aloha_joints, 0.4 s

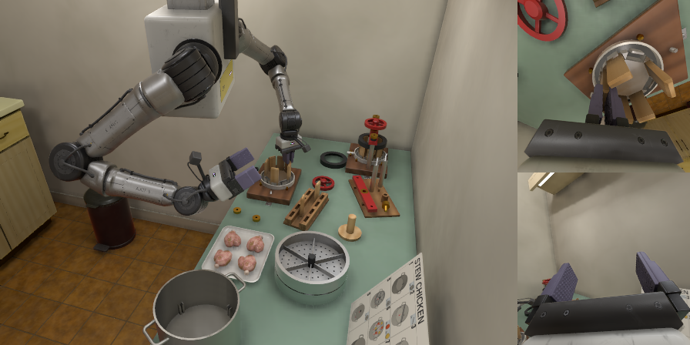R joints -59 10 25 139 -8 44 35, 199 -324 1256, 82 28 49, 28 -96 9, 94. L joints 39 55 -94 119 39 -68 20, 280 247 939, 0 1 -100, -83 -56 0, 8. Torso joints 666. Base. Camera 308 -1129 1757, -9 84 -54, 99 11 0
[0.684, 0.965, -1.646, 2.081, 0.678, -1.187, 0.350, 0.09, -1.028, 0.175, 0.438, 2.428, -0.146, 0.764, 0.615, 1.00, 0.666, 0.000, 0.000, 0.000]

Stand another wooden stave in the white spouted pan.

[0.684, 0.965, -1.646, 2.082, 0.678, -1.187, 0.350, 0.25, -1.028, 0.175, 0.439, 2.428, -0.146, 0.764, 0.615, 1.00, 0.666, 0.000, 0.000, 0.000]
